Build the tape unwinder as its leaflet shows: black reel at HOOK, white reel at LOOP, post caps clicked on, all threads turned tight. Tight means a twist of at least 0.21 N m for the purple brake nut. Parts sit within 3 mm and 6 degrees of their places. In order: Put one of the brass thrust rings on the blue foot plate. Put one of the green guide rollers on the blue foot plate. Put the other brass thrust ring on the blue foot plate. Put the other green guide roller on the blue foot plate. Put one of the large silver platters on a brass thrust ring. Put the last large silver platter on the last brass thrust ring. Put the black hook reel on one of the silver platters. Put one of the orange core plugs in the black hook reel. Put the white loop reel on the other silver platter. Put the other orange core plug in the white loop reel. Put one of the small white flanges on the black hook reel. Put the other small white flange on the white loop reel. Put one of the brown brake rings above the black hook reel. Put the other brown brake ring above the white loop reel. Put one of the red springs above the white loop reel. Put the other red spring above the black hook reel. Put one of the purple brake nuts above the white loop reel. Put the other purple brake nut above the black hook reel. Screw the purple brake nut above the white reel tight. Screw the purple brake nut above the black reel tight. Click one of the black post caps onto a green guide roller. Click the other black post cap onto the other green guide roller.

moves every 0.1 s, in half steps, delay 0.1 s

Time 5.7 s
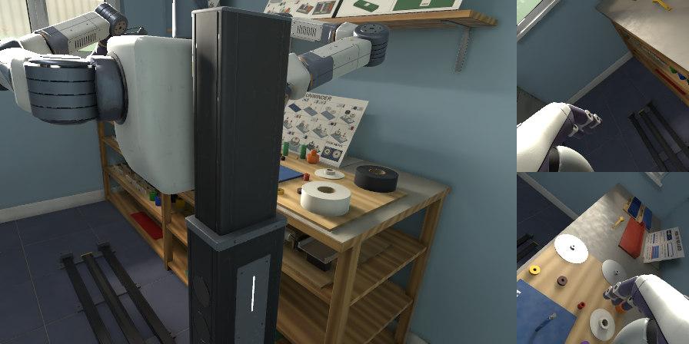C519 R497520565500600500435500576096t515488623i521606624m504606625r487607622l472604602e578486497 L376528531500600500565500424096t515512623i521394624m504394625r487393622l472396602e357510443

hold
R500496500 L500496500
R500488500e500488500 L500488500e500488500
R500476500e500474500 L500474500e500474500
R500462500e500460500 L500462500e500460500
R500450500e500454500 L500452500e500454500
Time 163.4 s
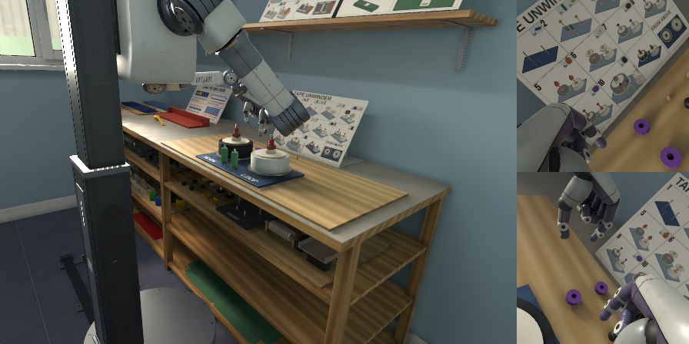C519 R507571580487599503531501595025t515519624i515575626m507543574r490540566l479539560e521534471 L498570620504599488407499464025t515481624i515425625m506456574r490460566l478461559e391526600

R481544603498468481500 L524516567512492502500
R484550587499472484500 L516512542
R489546555501482489500 L508504520
R495536527503492495500
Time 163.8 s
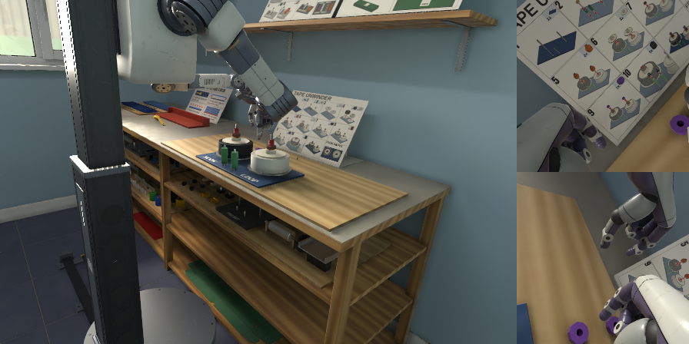C519 R504580599498600498510502599025t515519624i515575626m507543574r490540566l479539560e515528491 L502573633502600494408500460025t515481624i515425625m506456574r490460566l478461559e400525601

R499524506504498497500 L500500500502500501500
hold
hold
hold
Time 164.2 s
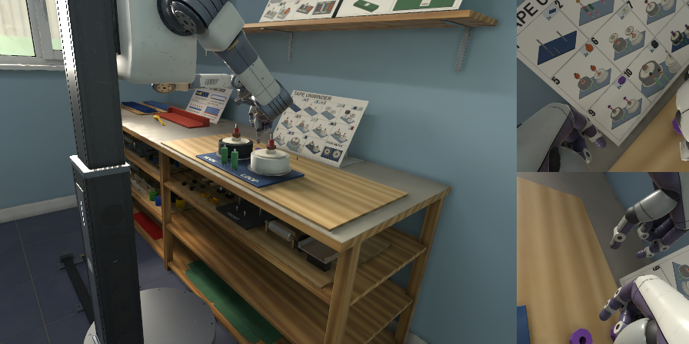C519 R504584600500600500508500600025t515519624i515575626m507543574r490540566l479539560e512528495 L503573633502600495408500460025t515481624i515425625m506456574r490460566l478461559e401525601

hold
Rt500499500i500502500m500500501
Rt500493501i501509501m499501511
Rt500482501i504519501m498512533
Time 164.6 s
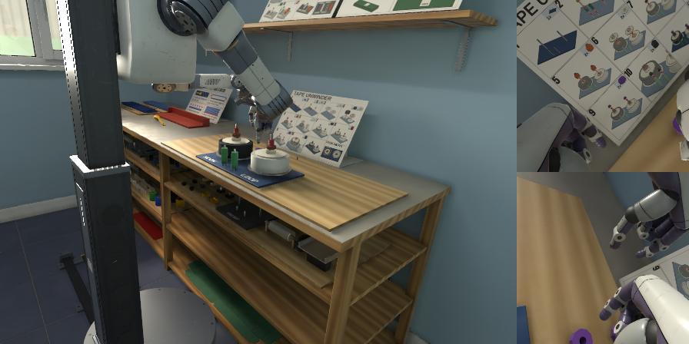C519 R504584600500600500508500600029t515517625i515578626m506543577r490540566l479539560e512528494 L502573633502600495408500460025t515481624i515425625m506456574r490460566l478461559e401525601

Rt500474499i507525499m499542546
Rt500477498i506520498m500554537
Ri505511498m502547516
Rm501526502
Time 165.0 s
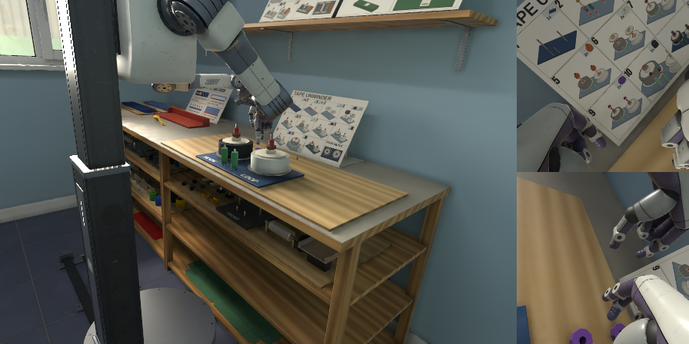C519 R504584600500600500508500600091t515490624i522604625m505589626r490540566l479539560e512528494 L502573633502600495408500460025t515481624i515425625m506456574r490460566l478461559e401525601

Rm501511499
hold
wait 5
R500502500t500514501i500488501m500490500
R500504500t500516501i500485501m500488500
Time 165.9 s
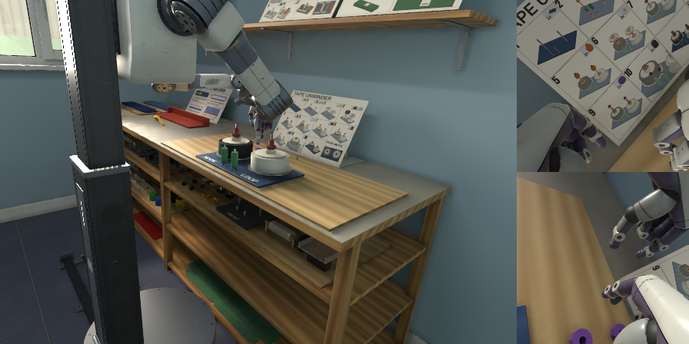C519 R504584600500600500508500600096t515489623i524605625m506606625r490540566l479539560e512528494 L502573633502600495408500460025t515481624i515425625m506456574r490460566l478461559e401525601

R500508500t500514501i500487500m500488500
R502510501t500512500i500489500m500488500e503496504
R502516501t500513500i500488500m500488500e503494506
R502518501t500512500i500488500m500488500e503494506
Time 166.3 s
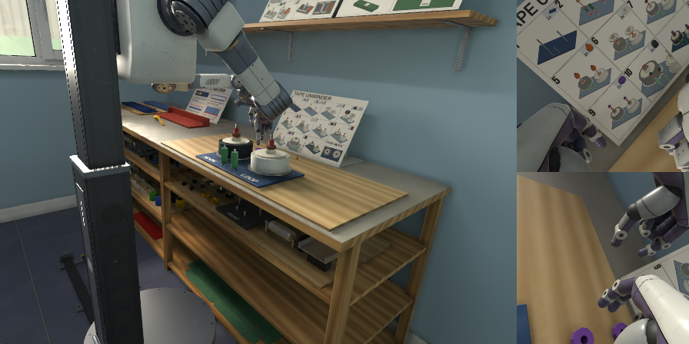C519 R504585600500600500508500600068t515506625i524588625m506591625r490540566l479539560e511528495 L502573633502600495408500460025t515481624i515425625m506456574r490460566l478461559e401525601

R498524499t500504500i500495500m500488500e502494505
R499526502t500502500i500495500m500495500e501494507
R500526500t500502500i500497500m500496500e500496509
R500526500t500500499i500499500e498496508
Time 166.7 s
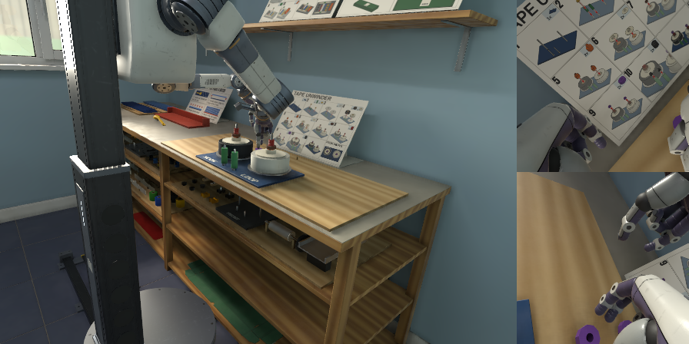C519 R504590601500600500508500600045t515516625i524576626m506577625r490540566l479539560e512527496 L502573633502600495408500460025t515481624i515425625m506456574r490460566l478461559e401525601

R500520500499500502500t500508499i500496499m500494499r500500499l500500499e499494506
R500516500t500503500i500498500m500498500r500500499e501494507
R500510500500500500500t500509499i500495499m500496499r500500498l500500498e503494506
R500508500t500503500i500496500m500495500r500500501l500500501e504492505
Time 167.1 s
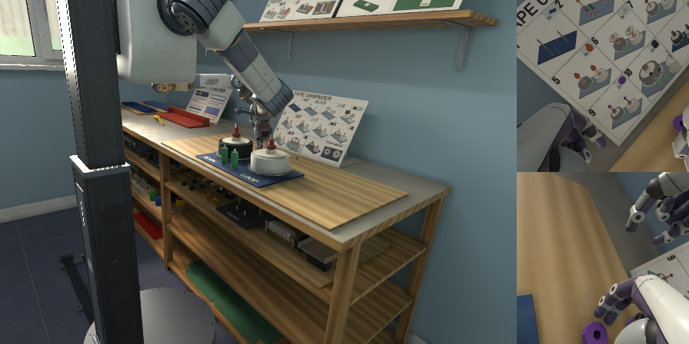C519 R504594601499600499508501600037t515521624i524573625m506573625r490540565l479539559e512526497 L502573633502600495408500460025t515481624i515425625m506456574r490460566l478461559e401525601

Rt500501500i500498500m500498500r500500501l500500501e506490505
R502504501t500503500i500498500m500498500r500500501l501500500
Rt500502500i500497500m500496500l501500500
Rt500503500
